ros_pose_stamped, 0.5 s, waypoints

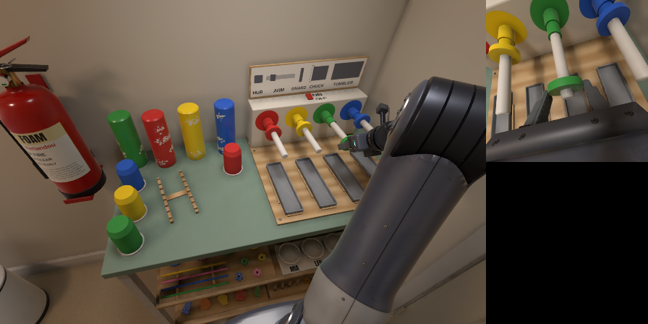R 532 -337 136, 69 0 -73, 1 -100 1, 57. Base. Head -12 44. Camera 21 135 637, 70 -15 -70, -21 -98 0
pose: {position: {x: 0.5321, y: -0.3374, z: 0.1362}, orientation: {x: 0.929, y: 0.007, z: 0.369, w: 0.004}}
gripper: {position: 0.0568}
base: {forward: 0.0000, left: 0.0000, turn_left: 0.000}
head: {pan: -0.210, tilt: 0.768}

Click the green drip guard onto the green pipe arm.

pose: {position: {x: 0.6068, y: -0.3374, z: 0.1366}, orientation: {x: 0.928, y: 0.005, z: 0.373, w: 0.001}}
gripper: {position: 0.0468}
